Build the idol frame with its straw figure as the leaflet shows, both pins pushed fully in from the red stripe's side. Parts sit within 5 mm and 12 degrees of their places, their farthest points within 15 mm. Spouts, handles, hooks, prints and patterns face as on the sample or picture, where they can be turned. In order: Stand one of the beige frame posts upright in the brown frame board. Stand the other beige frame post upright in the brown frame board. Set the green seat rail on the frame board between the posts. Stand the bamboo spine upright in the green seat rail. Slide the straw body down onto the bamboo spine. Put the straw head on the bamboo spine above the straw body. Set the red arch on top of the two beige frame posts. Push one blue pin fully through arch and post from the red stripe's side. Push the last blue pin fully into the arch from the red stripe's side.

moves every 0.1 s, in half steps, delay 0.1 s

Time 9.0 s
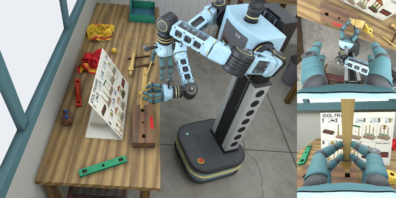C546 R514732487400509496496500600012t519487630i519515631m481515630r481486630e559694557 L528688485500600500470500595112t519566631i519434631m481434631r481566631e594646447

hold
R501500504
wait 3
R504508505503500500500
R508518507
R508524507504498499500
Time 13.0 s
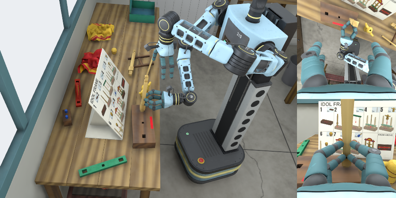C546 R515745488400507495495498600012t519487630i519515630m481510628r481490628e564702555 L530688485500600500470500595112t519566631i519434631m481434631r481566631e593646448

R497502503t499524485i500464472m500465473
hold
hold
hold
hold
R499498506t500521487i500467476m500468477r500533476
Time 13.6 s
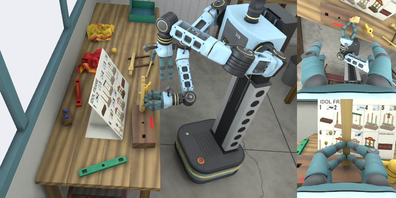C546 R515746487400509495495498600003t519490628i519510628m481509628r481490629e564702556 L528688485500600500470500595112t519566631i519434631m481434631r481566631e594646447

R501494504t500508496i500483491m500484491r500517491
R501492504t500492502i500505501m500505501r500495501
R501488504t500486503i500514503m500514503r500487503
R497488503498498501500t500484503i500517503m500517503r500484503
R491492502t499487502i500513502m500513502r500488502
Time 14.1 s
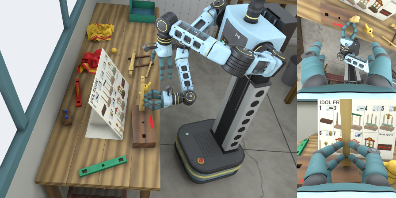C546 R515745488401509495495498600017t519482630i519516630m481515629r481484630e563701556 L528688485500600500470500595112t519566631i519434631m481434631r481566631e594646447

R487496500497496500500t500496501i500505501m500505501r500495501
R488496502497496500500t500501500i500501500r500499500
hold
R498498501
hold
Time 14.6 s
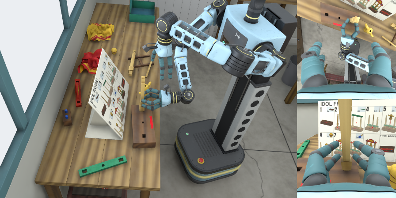C546 R512744488401509493493499600032t519476631i519524631m481524631r481476631e562700557 L528688485500600500470500595112t519566631i519434631m481434631r481566631e594646447

hold
hold
R500500503t500505500i500495500m500495500r500505500
R497498503
Rt500505500i500495500m500495500r500505500
Rt500505500i500495500m500495500r500505500
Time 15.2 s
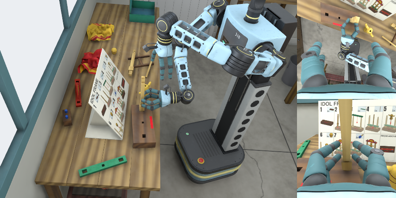C546 R512744487401509493493499600025t519479631i519521631m481521631r481479631e562700557 L528688485500600500470500595112t519566631i519434631m481434631r481566631e594646447

Rt500505500i500495500m500495500r500505500
Rt500505500i500495500m500495500r500505500
Rt500499500i500495500m500499500r500501500
R503500503t500512495i500482492m500482492r500518492
R503506503t500523488i500466480m500466480r500534480
R504514502t500532480i500457466m500456466r500544466
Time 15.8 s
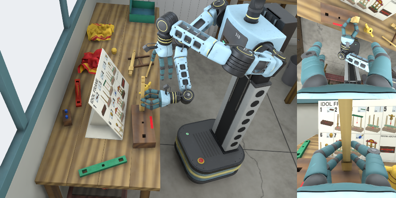C546 R512744487401509493493499600015t519484631i519515631m481516631r481484631e562700557 L528688485500600500470500595112t519566631i519434631m481434631r481566631e594646447

R507520502t500531481i500458468m500458468r500543467
R505522503m500458468
R503522503i500458468
R501522502t499529483
hold
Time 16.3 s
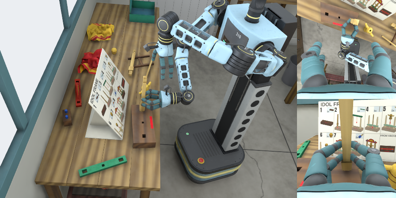C546 R512745488401507493493500600012t519486630i519514631m481514630r481486630e563702557 L529688485500600500470500595112t519566631i519434631m481434631r481566631e594646447

R501518502
hold
R503518503
R501518502
R501518502
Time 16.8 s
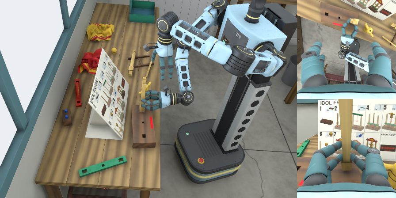C546 R512746487401507493493500600012t519486630i519514631m481514630r481486630e563702556 L529688485500600500470500595112t519566631i519434631m481434631r481566631e594646447

R501518502
R503518503
hold
hold
hold
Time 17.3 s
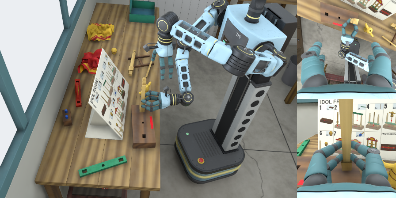C546 R512747487401507493493500600012t519486630i519514631m481514630r481486630e564703556 L529688485500600500470500595112t519566631i519434631m481434631r481566631e594646447

hold
hold
hold
hold
hold
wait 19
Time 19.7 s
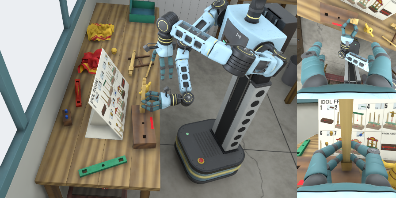C546 R512747487401507493493500600012t519486630i519514631m481514630r481485630e564703556 L529688485500600500470500595112t519566631i519434631m481434631r481566631e593646447

hold
hold
hold
hold
hold
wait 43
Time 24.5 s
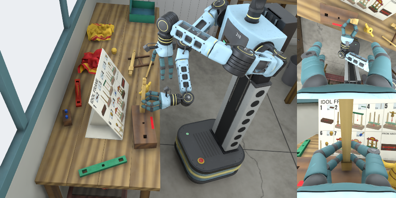C546 R512747487401507493493500600012t519486630i519514631m481514630r481485630e564703556 L529688485500600500470500595112t519566631i519434631m481434631r481566631e593646448

hold
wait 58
R499516506t500527485i500461472m500461472r500540472
R499518506t500513495i500480491m500480491r500520491
Rt500499500i500501500m500501500r500499500
R499516506t500497500i500503500m500503500r500497500
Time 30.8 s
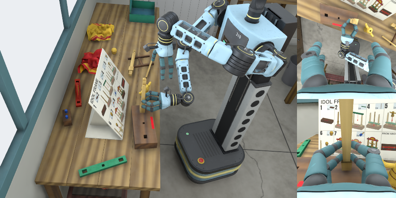C546 R512747487401507493493500600013t519485630i519515631m481515631r481485631e564703556 L529688485500600500470500595112t519566631i519434631m481434631r481566631e593646448

R499508506t500496500i500504500m500505500r500496500
R505502506t499490500i500511500m500511500r500490500
R512502506t499488501m500512500r500489500
R526498507499500498500t499492501m500509500r500489500
R552488520495504497500t500498501m500503500r500495500
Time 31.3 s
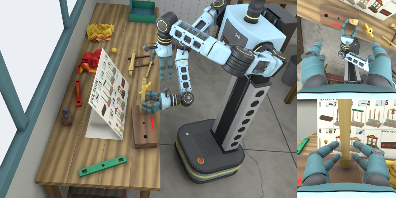C546 R513749488401509493493500600035t518473631i519525631m481526631r481474631e564703556 L528688485500600500470500595112t519566631i519434631m481434631r481566631e594646447

R570476539490508490500t500501500r500499500
R553466576474520474500r500502500
R519456610457534460500
R481454633444546450500
R459460641439550449500
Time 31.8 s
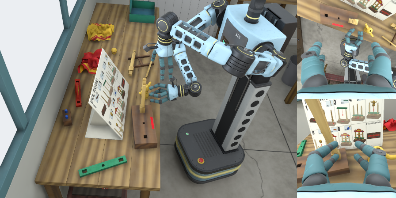C546 R522744502404526502507517598038t518473631i519527631m481527631r481472631e557701566 L528688484500600500470500595112t519566631i519434631m481434631r481566631e594646447

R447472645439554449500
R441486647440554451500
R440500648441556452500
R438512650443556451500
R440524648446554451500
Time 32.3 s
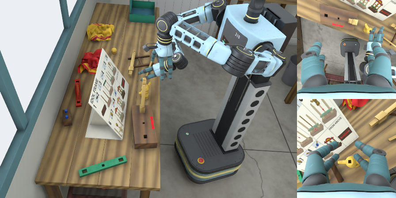C546 R511741533426565515555545570038t518473631i519527631m481527631r481472631e549701598 L528688485500600500470500595112t519566631i519434631m481434631r481566631e594646447

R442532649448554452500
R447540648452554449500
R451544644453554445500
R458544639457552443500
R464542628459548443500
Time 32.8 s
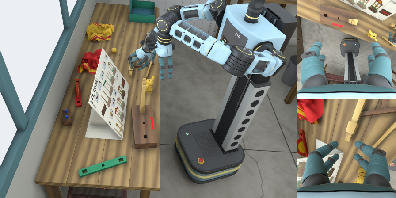C546 R499750566464593508591533523038t518473631i519527631m481527631r481473631e557699626 L528688485500600500470500595112t519566631i519434631m481434631r481566631e594646447

R472536612467540449500
R479530592476530458500
R487524567485520468500
R494518541492512481500
R499512521
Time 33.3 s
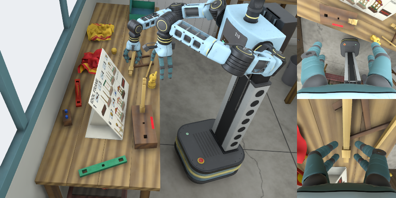C546 R494758587498600492600502494038t518473631i519527631m481527631r481473631e560697632 L528688485500600500470500595112t519566631i519434631m481434631r481566631e594646447

R502506509
R503502503500500500500
hold
hold
hold
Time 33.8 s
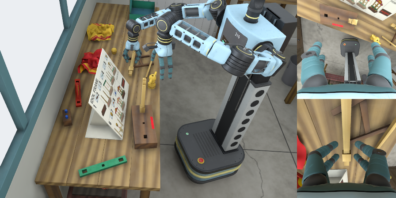C546 R494759589500600491600499493038t518473631i519527631m481527631r481473631e560698632 L528688485500600500470500595112t519566631i519434631m481434631r481566631e594646447

R503498497
hold
R503498495
R503498495
hold
hold
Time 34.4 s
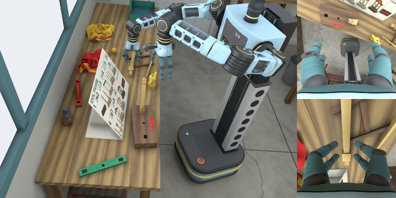C546 R494759588500600492600499493038t518473631i519527631m481527631r481473631e560698632 L528688485500600500470500595112t519566631i519434631m481434631r481566631e594646447

R503498497
hold
Rt500502500i500498500m500498500r500502500
R503504500t500505500i500495500m500496500r500505500
R503516500500500503500t500501500i500498500m500498500r500502500
R503530500t500510497i500483495m500484495r500516495
R503544500t500502499i500496499m500497499r500503499
R503542500t500512496i500482494m500483494r500518494
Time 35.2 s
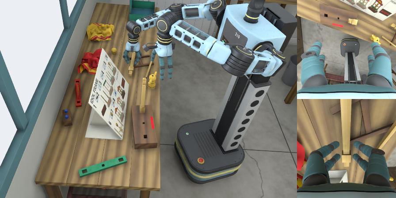C546 R494762588499600491600500493029t518477631i519522631m481522630r481477630e560699632 L528688485500600500470500595112t519566631i519434631m481434631r481566631e594646447

R503530500t500497502i500506502m500505502r500495502
R503516500
Rt500495502i500510503m500509503r500491503
Ri500505501m500505502r500494502
Rt500499500m500502501r500498501
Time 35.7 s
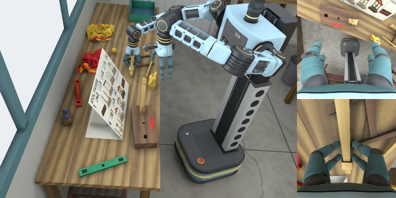C546 R494769588499600491600500493026t518478631i519521631m481521630r481479630e561701631 L528688485500600500470500595112t519566631i519434631m481434631r481566631e594646447

hold
R503496497t500502500i500498500m500498500r500503500
Rt500505500i500496500m500495500r500506500
Ri500496500m500495500
R502496499t500505500i500495500m500495500r500506500
Rt500505500i500495500m500495500r500506500
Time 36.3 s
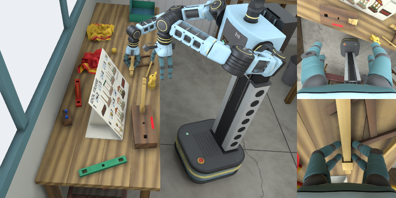C546 R494768588499600491600500493022t518481631i519520631m481519631r481481631e561701631 L528688485500600500470500595112t519566631i519434631m481434631r481566631e594646447

Rt500505500m500495500r500506500
Rt500502499i500498499m500497499r500503499
Rt500513494i500479491m500478490r500522490
Rt500524486i500463477m500462476r500537476
Rt500530481i500456467m500456466r500544465
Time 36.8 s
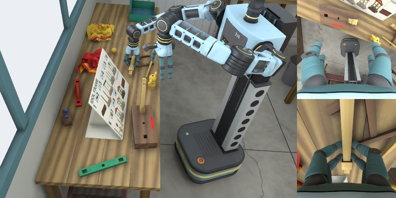C546 R494768588499600491600500493015t518485631i519517631m481516631r481485631e561701631 L528688485500600500470500595112t519566631i519434631m481434631r481566631e594646447

Ri500457468r500543467
R503498500t500528483r500542467
hold
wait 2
R503486500
R503472497
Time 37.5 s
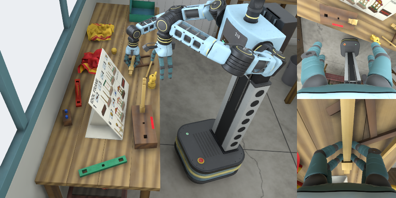C546 R494768589499600491600500493012t518487629i519516630m481515631r481487631e561701631 L528688485500600500470500595112t519566631i519434631m481434631r481566631e594646447

R510440490495500504500
R517410476489500512500
R532394451477496526500
R546392427467494539500
R559400404466488550500
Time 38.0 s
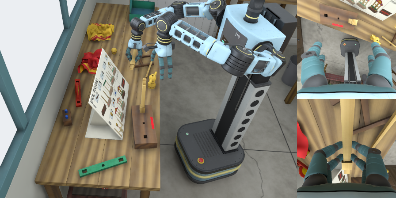C546 R497753583489598483599510493012t518487629i519516630m481515631r481487631e563697637 L528688485500600500470500595112t519566631i519434631m481434631r481566631e594646447

R563408390469484558500
R566418378478478562500t500527484i500457467
R568428371485476561500
R570440367495476561500e484528474
R569446365503476562500
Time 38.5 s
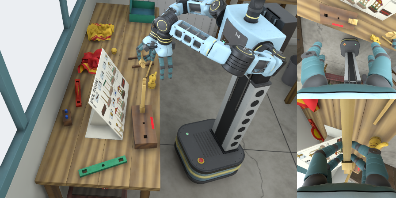C546 R509734558453580463586551502012t518487629i519516630m481515631r481487631e571693646 L528688485500600500470500595112t519566631i519434631m481434631r481566631e594646447

R569452363512474562500
R569458363519474562500
R572468363527474563500
R576474365534474565500
R582482365543474566500
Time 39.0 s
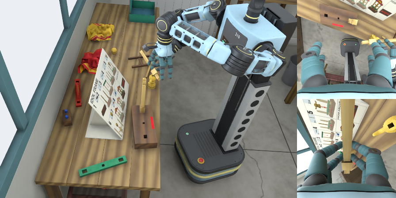C546 R523725528428557461552582525012t518487629i519516630m481515631r481487631e562706628 L528688485500600500470500595112t519566631i519434631m481434631r481566631e594646447

R584490368550472565500
R585498376556472563500
R582506385560472562500
R579512401564474561500
R574516413565476558500
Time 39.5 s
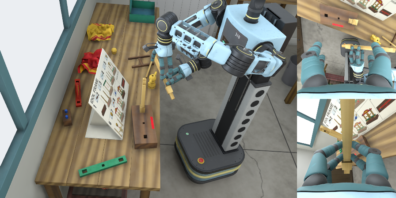C546 R541724501413534463502576565012t518487629i519516630m481515631r481487631e556712593 L528688485500600500470500595112t519566631i519434631m481434631r481566631e594646447

R566518429564478554500
R557518444558480546500
R541514462542486533500
R527508479526490520500
R514502492513494510500
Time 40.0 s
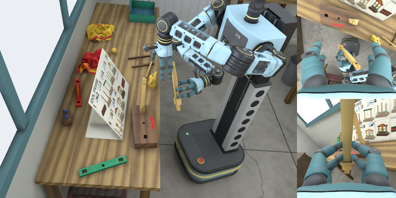C546 R553728487409517461470537588012t518487629i519516630m481515631r481487631e559708570 L528688484500600500470500595112t519566631i519434631m481434631r481566631e594646447

R506500501505498503500
hold
R501500502t500526485m500456466
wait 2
R501498502
hold
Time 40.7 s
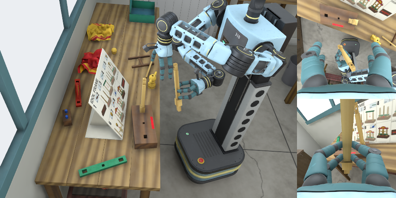C546 R554728486410516461467533589012t518487629i519516630m481515631r481487631e559708568 L528688485500600500470500595112t519566631i519434631m481434631r481566631e594646447

R501498504
hold
hold
R500500503
hold
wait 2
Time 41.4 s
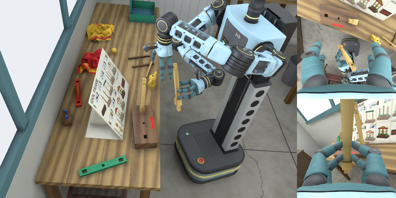C546 R554728486410516461467533589012t518487629i519516630m481515631r481487631e559708569 L528688485500600500470500595112t519566631i519434631m481434631r481566631e594646447

B501502498
B506509493
B513519485
R499500496 B519529477
B525538470
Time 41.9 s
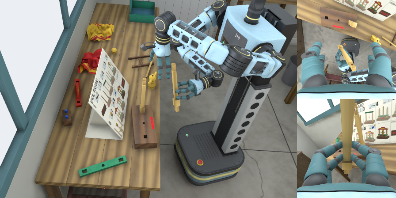C546 R550728484408516463470534589012t518487629i519516630m481515631r481487631e558708566 L525688483500600499473501596112t519566631i519434631m481434631r481566631e590646444

B530545465
B533549461
B535551459
B537552458
B536552458
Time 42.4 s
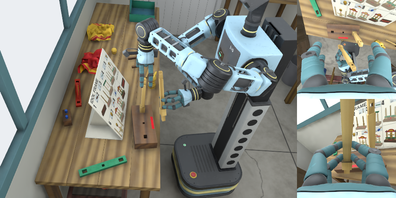C546 R532728468404516477483533593012t518487629i519516630m481515631r481487631e553707550 L507688470500600500487500599112t519566631i519434631m481434631r481566631e568646425

B534549461
B530545465
B526538470
B520530475
Rt500526486i500457466m500456465 B514521483
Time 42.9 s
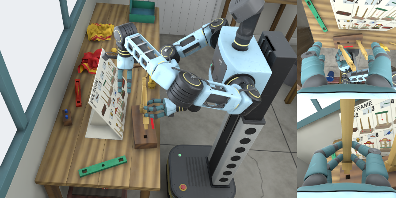C546 R513728455402516490496533594012t518487629i519516630m481515631r481487631e544707534 L488689461500600500500500600112t519566631i519434631m481434631r481566631e542646408

B507511491
hold
hold
hold
hold
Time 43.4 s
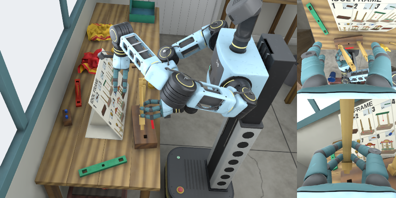C546 R511728455402516492498533594012t518487630i519515630m481515631r481487631e542707531 L486688462500600500503500600112t519566631i519434631m481434631r481566631e535646404

hold
hold
hold
hold
R512494496503494503500
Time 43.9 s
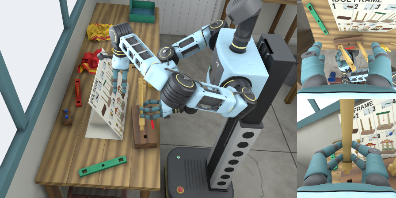C546 R510728455402516492498533594012t518487630i519515630m481515631r481487631e542707531 L485689461500600500503500600112t519566631i519434631m481434631r481566631e535646404

R523494487509490505500
R532504469526488510500
R537518457541490516500
R531524455545494515500
R521522465540496512500
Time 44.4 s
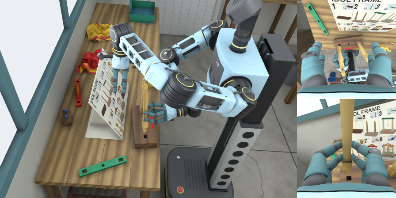C546 R515729449401511488490516598012t518487630i519515630m481515631r481487631e542706526 L485688461500600500503500600112t519566631i519434631m481434631r481566631e535646404

R511516481526500507500
R505512493515500503500
hold
R503504500
hold
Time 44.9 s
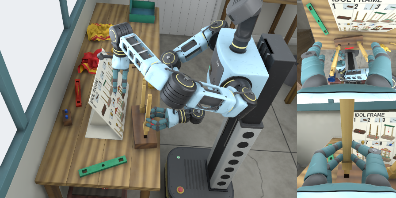C546 R517733445401509489489500599012t518487630i519515630m481515631r481487631e544706519 L485688461500600500503500600112t519566631i519434631m481434631r481566631e535646404

hold
hold
R501508502
R501520502500502500500
R503526500
R503526500499502498500
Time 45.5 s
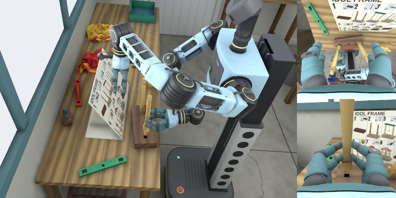C546 R517735445401509490490500599012t518487630i519515630m481515631r481487631e545707518 L486688461500600500503500600112t519566631i519434631m481434631r481566631e535646404

R503524500
R503520500
R501512502
Rt500525487m500456464
hold
